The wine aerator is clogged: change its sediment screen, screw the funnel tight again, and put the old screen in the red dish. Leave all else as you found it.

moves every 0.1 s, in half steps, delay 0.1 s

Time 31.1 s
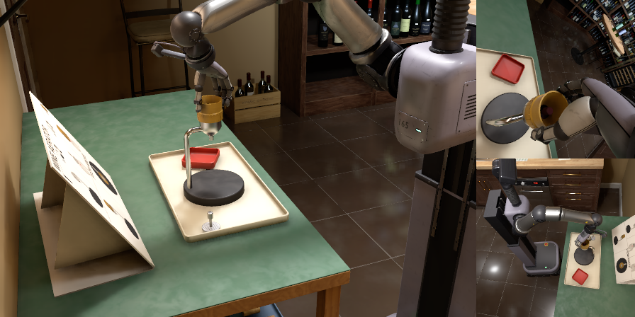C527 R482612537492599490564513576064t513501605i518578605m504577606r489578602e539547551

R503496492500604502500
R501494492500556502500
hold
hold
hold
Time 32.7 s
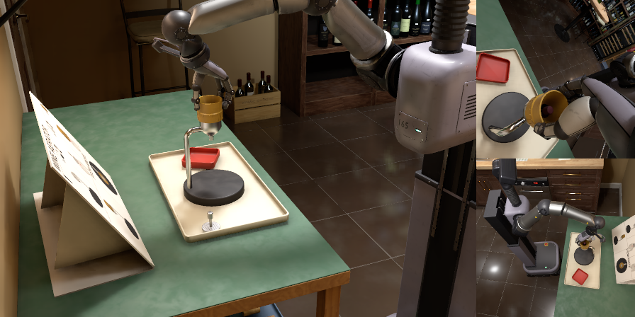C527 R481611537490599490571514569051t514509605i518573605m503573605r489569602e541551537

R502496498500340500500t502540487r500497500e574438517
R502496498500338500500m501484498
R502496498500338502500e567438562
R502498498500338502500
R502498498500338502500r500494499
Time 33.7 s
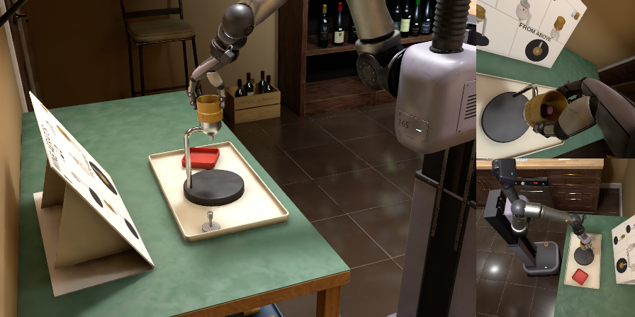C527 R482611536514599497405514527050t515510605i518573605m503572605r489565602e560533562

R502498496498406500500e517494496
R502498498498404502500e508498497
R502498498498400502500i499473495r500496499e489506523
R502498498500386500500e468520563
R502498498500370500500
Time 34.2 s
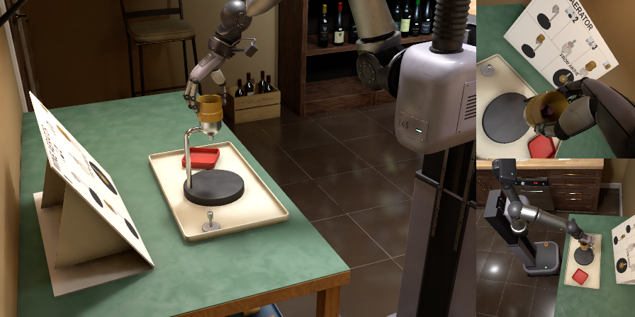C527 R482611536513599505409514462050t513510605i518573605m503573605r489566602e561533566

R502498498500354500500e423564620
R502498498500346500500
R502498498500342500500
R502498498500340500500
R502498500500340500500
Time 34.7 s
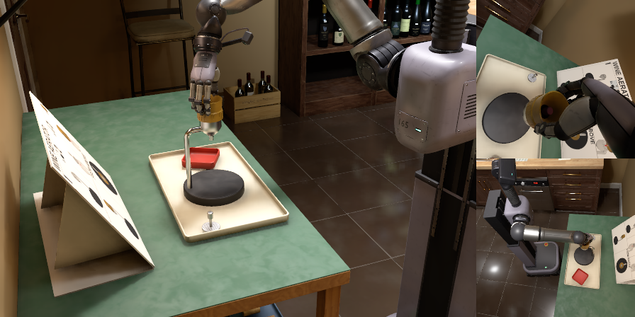C527 R482611537502599514484514402051t513509605i517572605m503572605r489565602e547545586

R502498500500340500500
R502498500500340500500
R502498500500338500500
R500498498502338500500
R500498498502338500500
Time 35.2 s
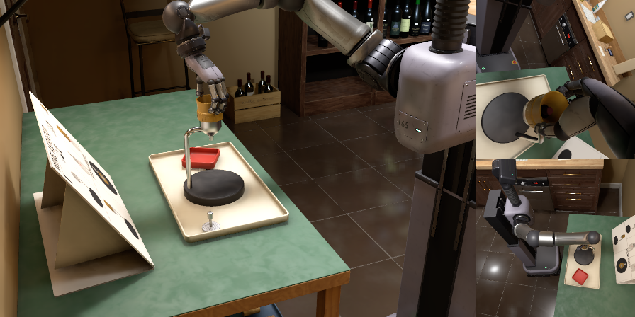C527 R482611537488599507581514442050t513509605i518572605m503572605r489565602e532558581

R500498498502338500500
R500496498502346500500
R502494496502388500500
R502490496
hold
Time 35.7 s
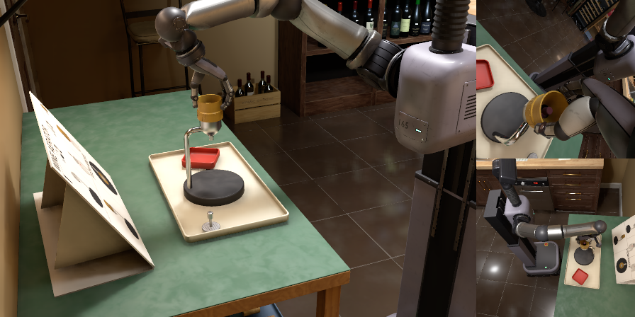C527 R482611537488599494592513536050t513509605i518572605m503572605r489565602e527560569

R504490497502492502500
hold
hold
R504494497
R504498497
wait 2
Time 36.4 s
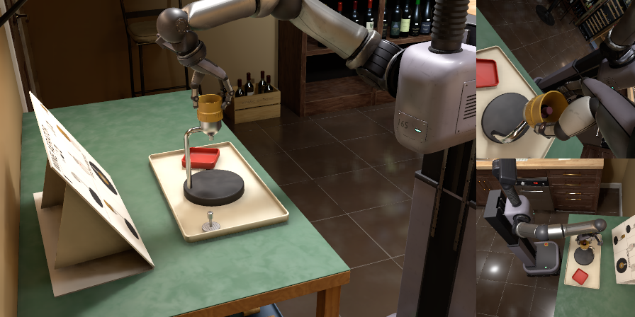C527 R482611537488599494590514542051t513509605i518572605m503572606r489565602e527560568

hold
R504498497500502500500t499522496i500487499m501492499r500498500
R504498497500506500500t500499500i500499500m500499500r500499500
R504498497500520500500t500499500i500502500m500501500r500502500
R502498496500540502500t500498500i499503500m500503500r500503500
R502498498500570502500t500498500i499504500m500504500r500505500
R502500498500596500500t500491499i499507500m500508500r500510500
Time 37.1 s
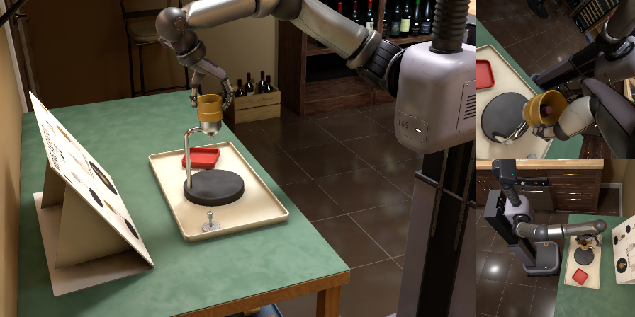C527 R482611537487599495595514529057t513506605i518576605m503575606r489567602e527560569

R504500500500614500500i500506500r500510500
R504500500500622500500t499495500i500502500m500503500
R504498498500624500500t499500500i500497500m500497499
R504498497500626498500i500496500
R502498496498626498500t500502500m500497500
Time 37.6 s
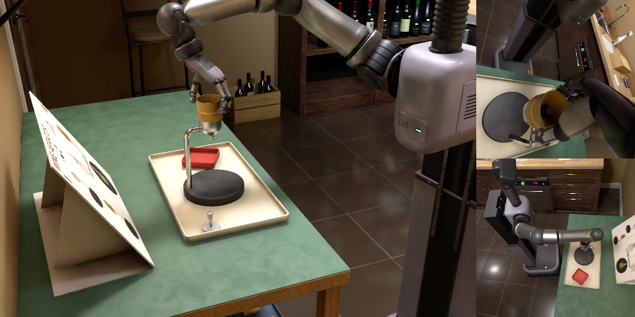C527 R482611537487599507587515454067t513499604i517579605m503579605r489578602e529559576

R502498496498620498500
R502496498498586500500t500501500
R502496498500550500500
R502498498
R502500498500506500500
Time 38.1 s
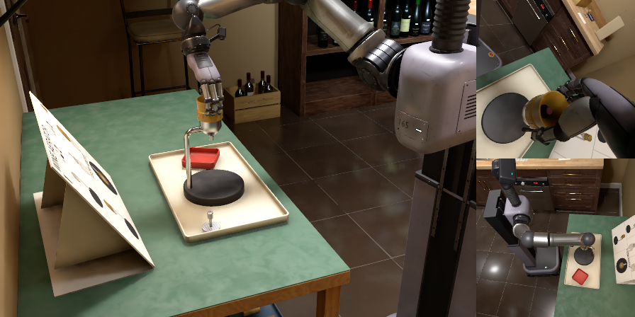C527 R482611537494599512543514411064t513501604i517578605m503578605r489578602e536555586

hold
hold
hold
R502498498500498500500t500506500i500494500m500495500r501494500
R502498498500496500500
R502498498500494500500t500506500i500494500m500495500
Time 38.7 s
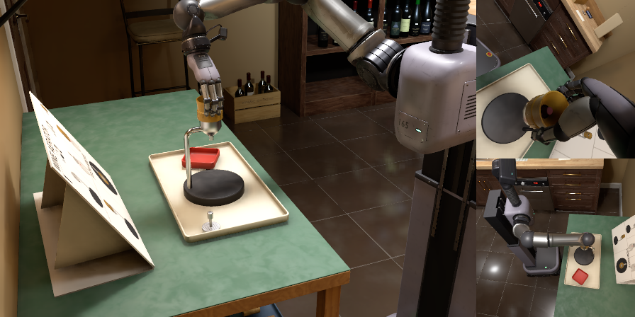C527 R482611537494599512542514410062t513502604i517577605m503577605r489577602e536555587

R502498498500490500500t500505500i500499500m500495500r500495500
R502498500500480500500t500502500i500499500m500500499r500495500
R502498500500464500500t500517499i500490500m501496499
R502498500502434500500t501532494i500481498m501491498
R502498498502406502500t503542488i500474496m501487498
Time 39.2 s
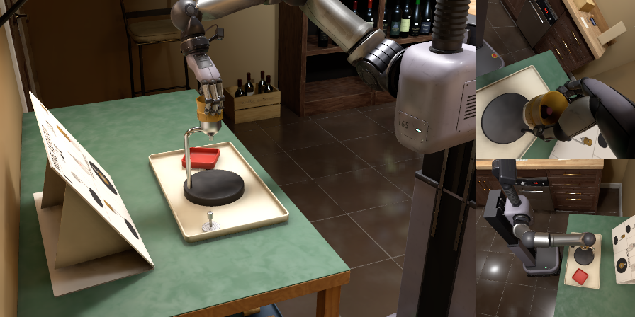C527 R482611537493599511551513415054t513507604i517574605m503573605r490568602e535556585

R502498498500386500500t503540488m500486498
R502498498500378500500t503541487i499473495m500484497r500498500
R502498498500374500500
R502498498500374500500
R502498498500374500500r500494499
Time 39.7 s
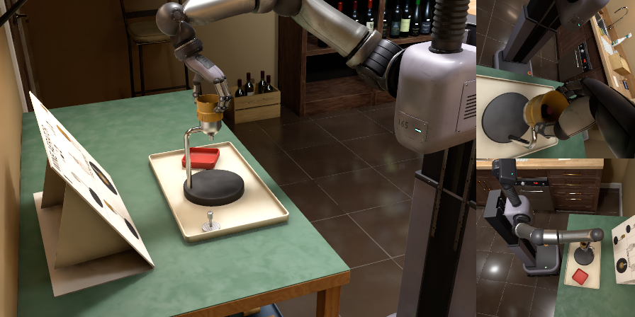C527 R482611537487599504595514471050t514509605i518573605m502573605r490567602e528560575

R502498498502380500500
R502494498502412500500
R502492498
R502490498t500541486
R502492498500494502500
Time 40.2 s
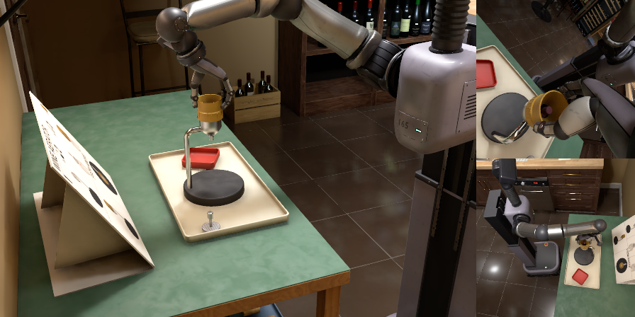C527 R482611537488599494591513540050t515509605i518572605m502572605r489565602e527560568

hold
R504492498
hold
Rt499540486m502485497
R504494498
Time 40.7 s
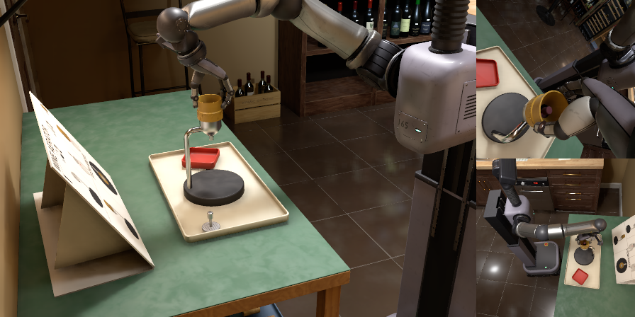C527 R481611537488599494590514542050t515510605i518572605m502572605r489565602e527560568

R504498498
hold
R504500498
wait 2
R502498496500502500500t499532492i499480497m500488498r501497500
R502498496500506500500t499511499i499493500m500496500r500499500
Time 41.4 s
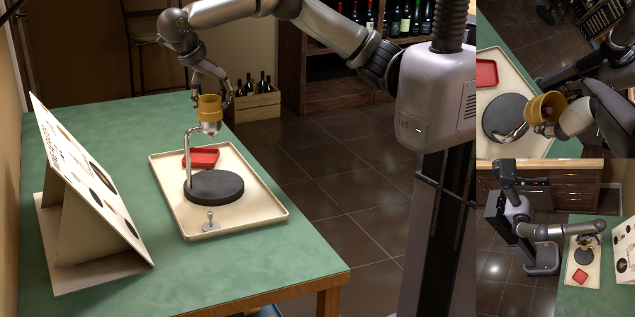C527 R482611537488599494590514542050t513509604i519572605m504572605r489565602e527560568

R502498496500520500500t500499500i500501500m500501500r500501500
R504498497500540502500t500498500i500502500m500502500r500502500
R502498496500570502500t500497500i500503500m500503500r500504500
R504498497500596502500t500497500i500504500m500504500r500505500
R502498498500614500500t500491499i499508500m500508500r500510500
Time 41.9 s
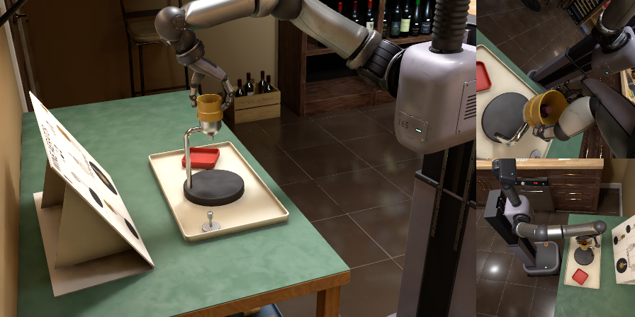C527 R482611537486599497597514518057t513505604i519576605m503575605r489568602e527560569

R504498500500622500500t500494500i499506500m500506500
R502498498500624500500t500497500i499501500m500502500
R504498498498626500500i499496500m500497500
R504498497498626498500t500502500m500496500
R504498497498620498500
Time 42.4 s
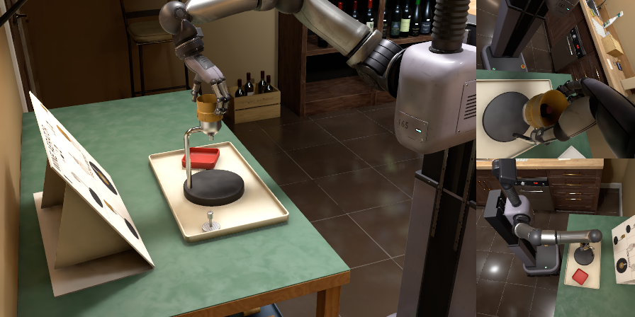C527 R482611537488599509578515439067t513500604i518579605m503580605r489577602e530558578

R502498498498586498500i500499500
R502498498500550500500
hold
R500498498500506500500
R502498498
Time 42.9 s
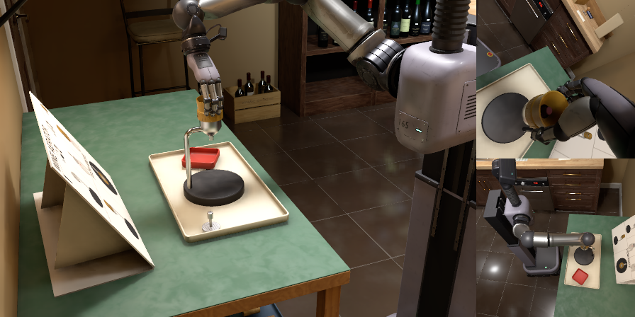C527 R482611537494599513542514410064t513501604i517577605m503578605r489577602e536555586

hold
R502498498500498500500t500506500i500495500m500495500r500494500
R502498498
R502498498500496500500t500506500i500495500m500495500
R502498498500494500500t499505500i500499500m500495500r500495500
R502498500500484500500t499501500m500499500
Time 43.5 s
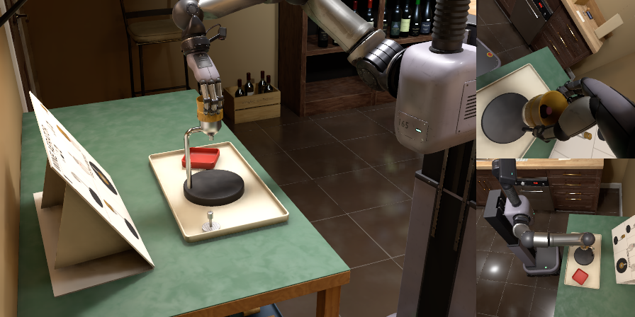C527 R482611537494599512542514410056t513505604i517574605m503574605r489572602e536555586

R502498500500472500500t500517499i500491500m500496499
R502498500500448500500t501532494i500481498m500492498
R502498500500418502500t503542488i500475496m500487497
R502498498500394502500
R502498498500382500500t503541487i499473495m501484497r500497500
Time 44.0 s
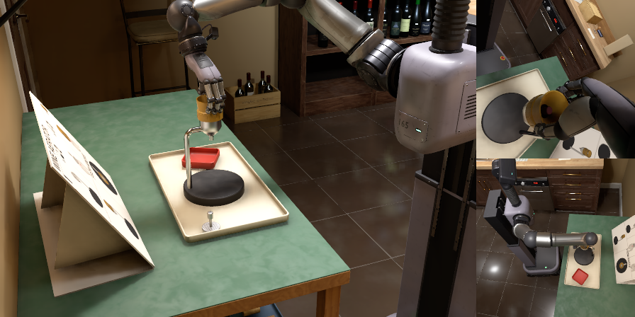C527 R482611537491599510563513424051t513509604i518573605m503573605r489569602e533557583

R502498498502376500500
R502498498502376500500
R502498498502374500500r500494499
R502498498500374500500
R502496498500394500500
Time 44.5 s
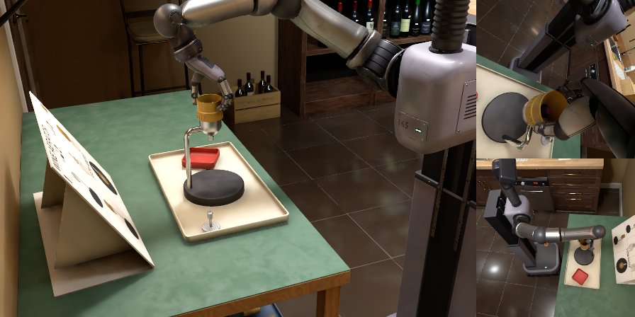C527 R482611537486599500599514497051t514509605i518573605m503573605r489566602e527561572

R502492498500432500500
hold
hold
R504492498
Rt500541486r501496500
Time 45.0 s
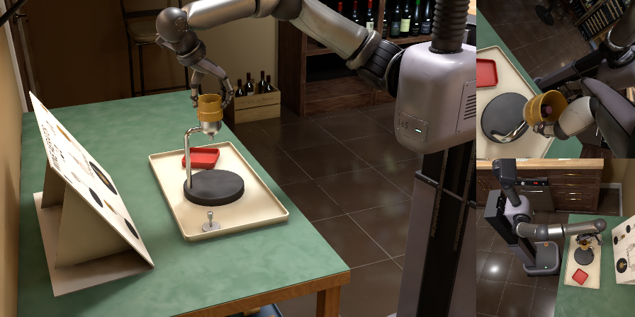C527 R481610537488599494590513542051t515509605i518573605m503573605r489565602e527560568

hold
hold
R504496498
R504498498
R504500498
hold
Rt500541486r501497500
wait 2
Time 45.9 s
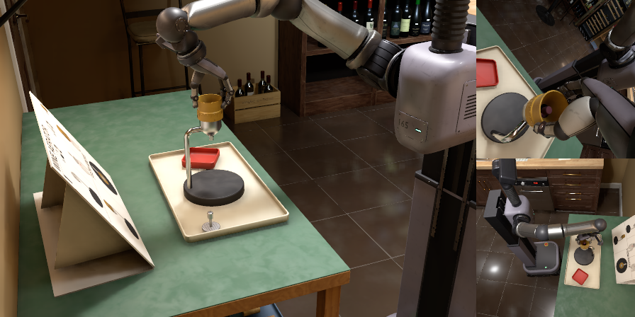C527 R481610537488599494590513542051t514509605i518573605m503573605r489565602e527560568

R502498498500502502500t499522496i499486499m501492499r500498500
R502498498500506502500t501500500i499500500m500499500r500499500
R504498498500520502500t500499500i500502500m500501500r500501500
R502498498500540500500t500498500i500503500m500503500r500503500
R502498498500570500500t500498500i500504500m500504500r500505500
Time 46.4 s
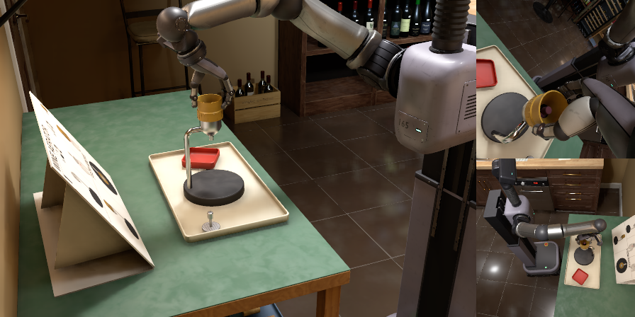C527 R482610537487599494592514537055t514506605i518574605m503574605r489566602e527560568

R502500498500596500500t500491499i500507500m500508500r500511500
R504498498500614500500t499492500i499507500r500510500
R504498498500622500500t499496500i499503500m500502500
R504496498500624500500i500498500m500497500
R504498498500626500500t499502500i500495500
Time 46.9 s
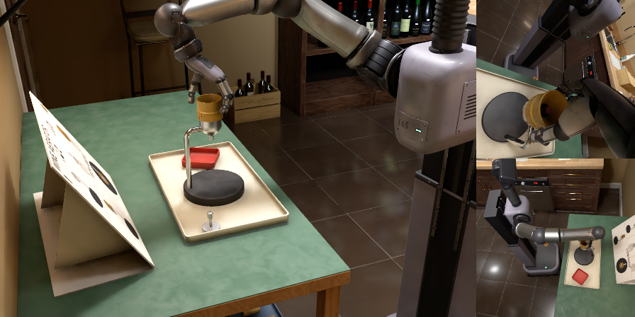C527 R482611537486599504594514470070t513499604i518582605m503581605r489577602e528560574

R504498497500626498500
R502498496498620498500
R502498496498586498500t500501500
R502498498498548500500
R502498498500518500500
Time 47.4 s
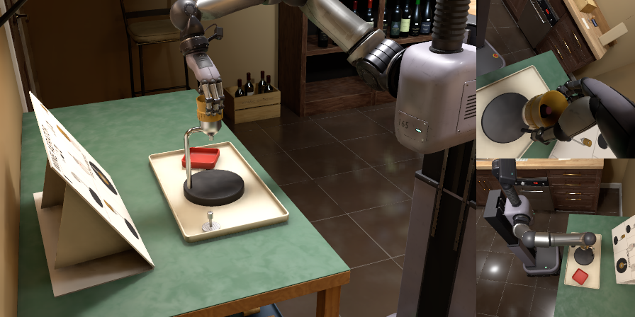C527 R482611537494599512546514412064t513501604i518578605m503578605r489578602e535556585

hold
hold
hold
Rt500505500i500494500m500495500r500495500
R502498498500498500500
R502498498500496500500t500505500i500494500m500495500
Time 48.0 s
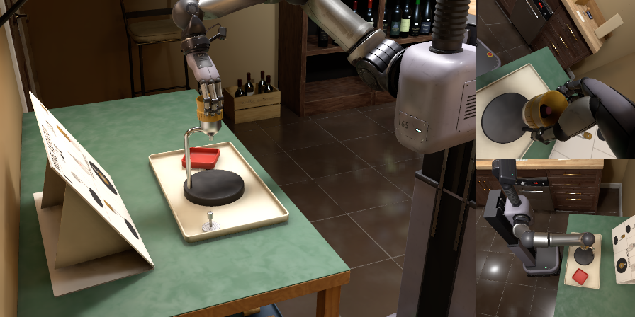C527 R482611537494599512542514410062t513502604i518577605m503577605r489577602e536555586

R502498498500490500500t500505500i500499500m500495500r500495500
R502498500500478500500t499500500m500495500r500495500
R502498500500462500500t500508500i500495500m500498500r500495500
R502498500500434500500t501523497i500485499m500494499
R502498502500406502500t502538491i499477497m501490498
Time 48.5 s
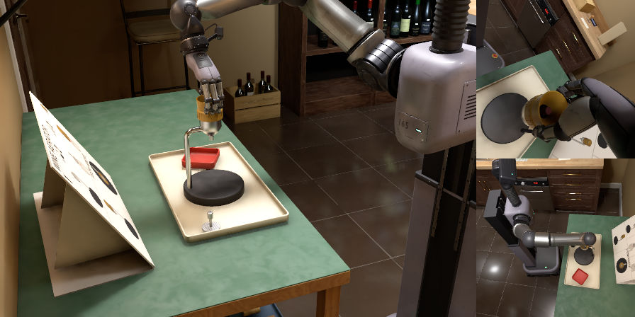C527 R482610537493599512551514415055t513505604i518573605m503572605r489569602e535556585

R502498500500386502500t503541488i499475496m501487497
R504498500500378500500t503541488i499472495m501485497r500498500
R504498500502376500500m501484497r500497500
R502498500502376500500t503540487
R502498500502374500500m501485497
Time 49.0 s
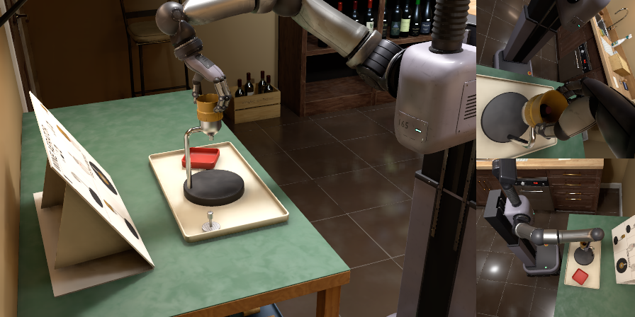C527 R482610537487599503595514471051t513509605i518573605m503572605r489567602e528560575

R502498500500380500500
R502496500500414500500r500494499
R502492500500452500500
hold
R502492500500494502500r501498500
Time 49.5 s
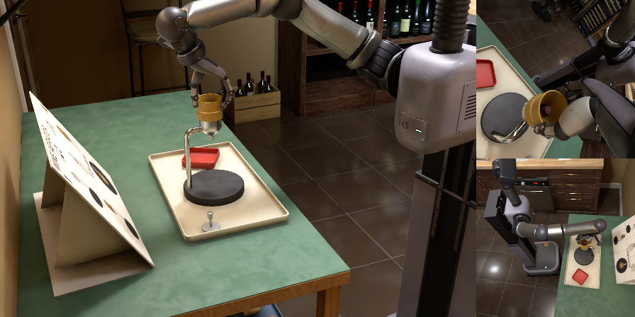C527 R482610537488599494591513540050t513509605i518572605m503572605r489564602e527560568

hold
hold
hold
R502496500
R502500500
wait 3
R502500500500502502500t501522497i499485499m501492499r500499500
R502500500500506502500t501500500i500499500m500499500r500499500
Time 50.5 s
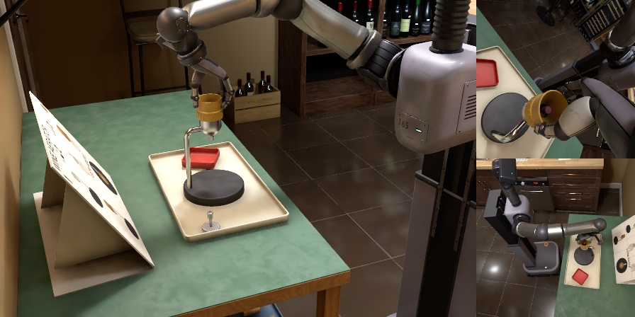C527 R482610537488599494590514542050t513509605i518572605m503572605r489565602e527560568

R502500500500522500500t500499500i500502500m500501500r500502500
R502500500500540500500t500498500i500503500m500503500r500503500
R502500498500570500500t501498500i500504500m500504500r500505500
R502498498500596502500t501491499i500507500m500508500r500512500
R504496497500614502500
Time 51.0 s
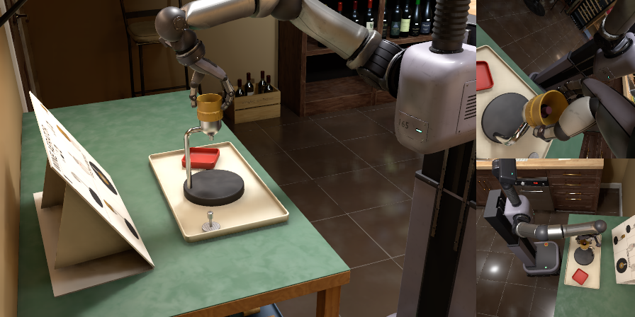C527 R482611537487599497596514525057t512505605i518576605m503575605r489567603e527561569

R504496498500622500500t500496500i500502500m501503500
R504496497498624500500t500501500i500497500m501498500
R502498496498626500500
R502498496498626500500m500497500
R504498498498620498500
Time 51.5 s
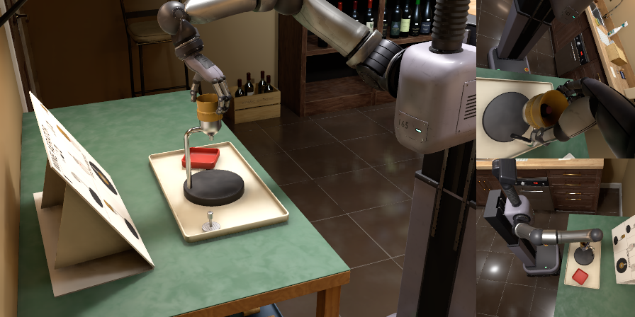C527 R482610537487599508583515446066t513500604i518578605m503579605r489578602e530559579

R504498498498586498500
R504498498498550498500
hold
R500498498500506500500
hold
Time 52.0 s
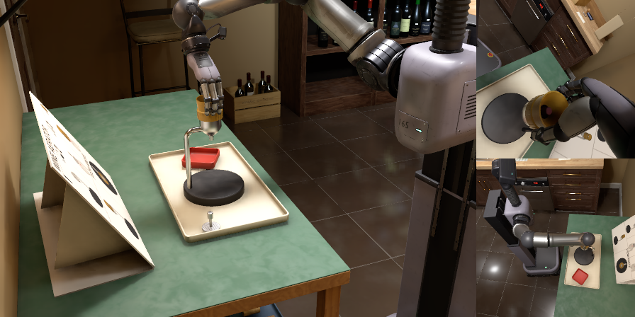C527 R482610537494599512542513410064t513501604i518578605m503577605r489578602e536555586

hold
hold
R502498498502498500500t500506500i500495500m500496500r500497500
R502500498502496500500t500507500m500495500r500496500
R502500498502494500500i500495500m500495500
R502500498500492500500t499506500i500499500m500499500r500496500
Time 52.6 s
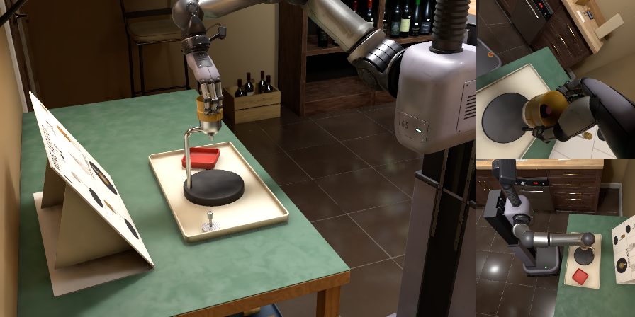C527 R482610537494599513543514411056t513506604i518574605m503574605r489575602e536555586

R502498500500480500500t500508500i500496500m500498499r500494500
R502498500500462500500t501524497i499487499m500494499
R502498500500432500500t502537491i499477497m500488498
R502498498500406502500t503540488i499474496m501486498
R502498498500386502500t503540487i500473496m501485498r500498500
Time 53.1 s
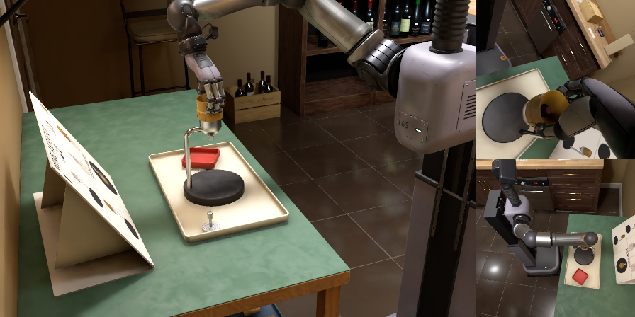C527 R482610537491599511563514424051t513510604i517574605m502574605r489569602e533557584

R504498498500378500500t503540487m501484498r500497500
R504498498500376500500
R504498500502374500500i499472495
R502500500500374500500r501494499
R502498500502380500500
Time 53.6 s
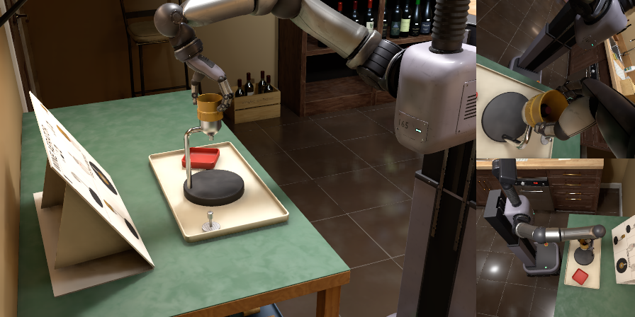C527 R482610537485599500599515497051t513510605i518573605m503573605r489567603e528560573

R502496500500414500500
R502492498500452500500m501485497r500497499
hold
R502492498
hold
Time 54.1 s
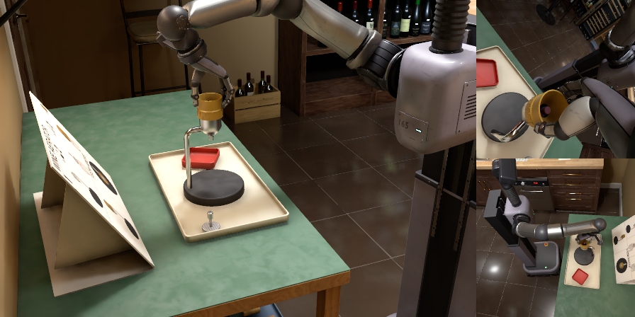C527 R482610537487599494590514542051t514510605i518573605m503573605r489566602e527560569

hold
hold
R502484498
R502468498
R505442491500504500500e518472466
R512422481502510500500e539448430
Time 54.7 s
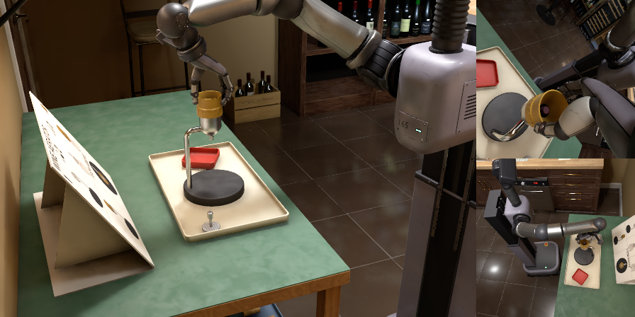C527 R481608537487599493590514542051t514510605i518573605m503573605r489565602e528559568

R523424444502534500500e546448403
R540440400502562502500t502541486r501497500e538464404
R551466365500584502500e528482421
R557484348500594502500e524488436
R559494344498598500500e525488445
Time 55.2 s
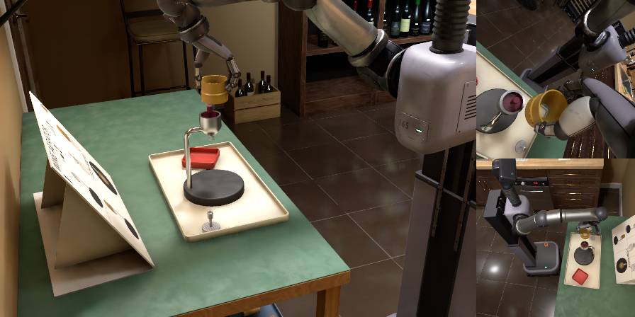C527 R486596524485599498598515516051t513510605i518573605m503573605r489566602e534552552

R562498340498600498500e530486449
R561510342498600498500e536484452
R559528346498596498500e538482452
R550566371498582500500e533488458
R538604402498562500500e520498464
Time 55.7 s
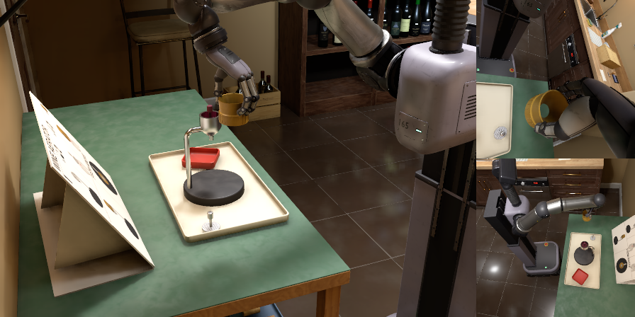C527 R497596493487599508586515452051t513510605i518573605m503573605r489566602e541549541

R523638440498540500500
R514656471
R507666491
R504668498
R504664500
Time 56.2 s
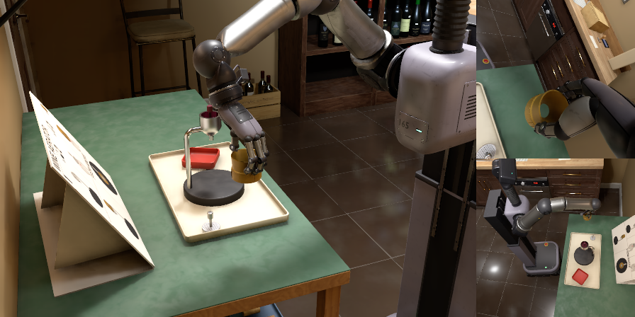C527 R502622480490599510569514429051t513510605i518573605m503573605r489566602e541552536

R504660500e459568475
R504642500
R504618500
R504584500
R504556500
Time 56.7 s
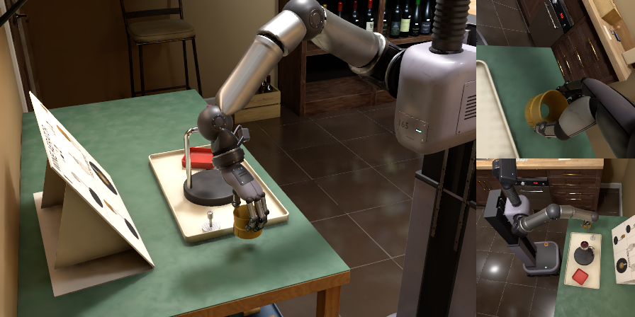C527 R502653480490599510569514429051t513510605i518573605m503573605r489566602e533564531

R502532500
hold
hold
hold
Rt502536490i499476497m501487498r500498500
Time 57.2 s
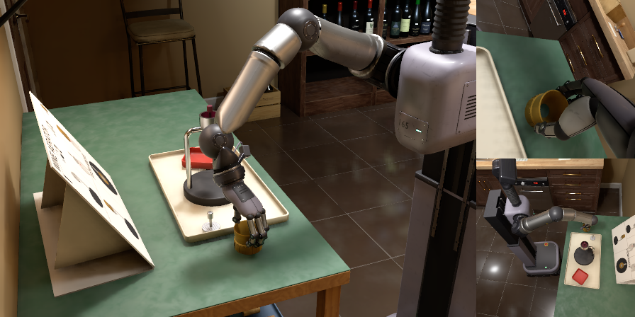C527 R502661480490599510569514429051t513510605i518573605m503573605r489566602e531569531

R502498500t500516498i499490500m500494500r500499500
Rt500499500i500501500m500501500r500501500
R502494500t500498500i500502500m500502500r500502500
R502478500t500497500i500503500m500503500r500503500
R502454500t500497500i500504500m500504500r500505500
R502416498t500489499i500509500m500509500r500512500
R504384498500502500500t500492500i500506500m500506500
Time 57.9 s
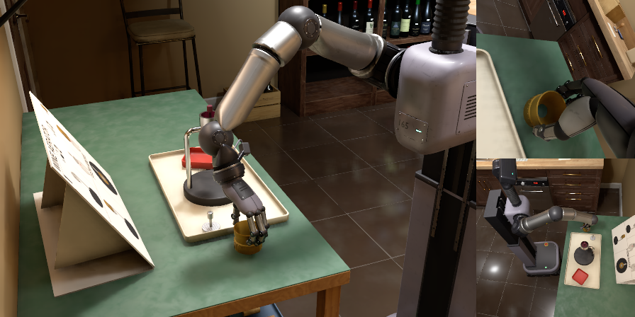C527 R502658480490599510569514429058t513506605i518577605m503576606r489569602e531567531

R502356498500508500500t500495500i499501500m500501500e542426519
R502340500498516498500i499496500m500497499e549422524
R502330502498524498500t500502500
R501328506497528496500
R493334525497532496500
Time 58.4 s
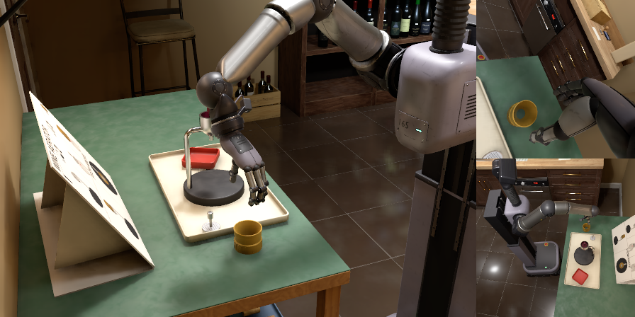C527 R502631480491599510564513424068t513499605i518579605m503579605r489579602e539553535

R484348552495536495500
R469384591495540495500e533450575
R457424626492542497500e526458588
R448460647492542497500e517470595
R445484658492540497500e509480596
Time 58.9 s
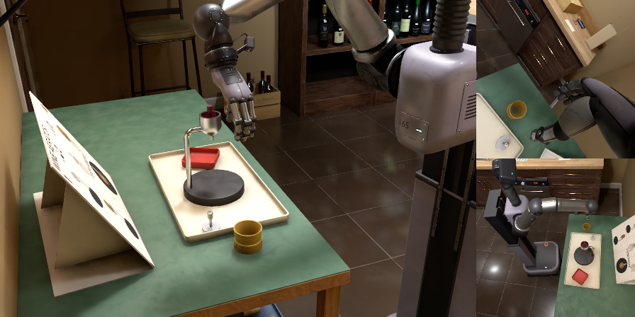C527 R498603492496600508543509410066t513500605i518579605m503579605r489579602e547542548

R444494660494540497500
R444500660494540497500
R447512655494546499500
R453522639492550499500
R468522599494538499500
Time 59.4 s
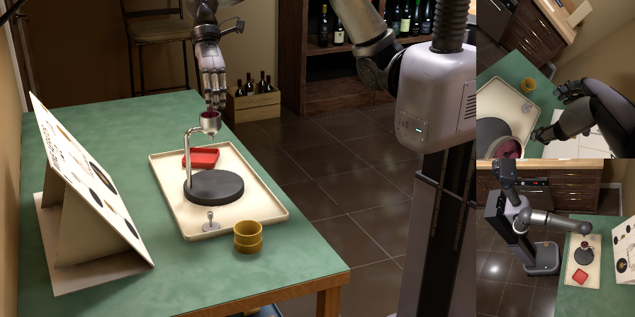C527 R486602524499600503516503401066t513500604i518579605m503579605r489579602e548539567

R486514553498522500500
hold
hold
hold
hold
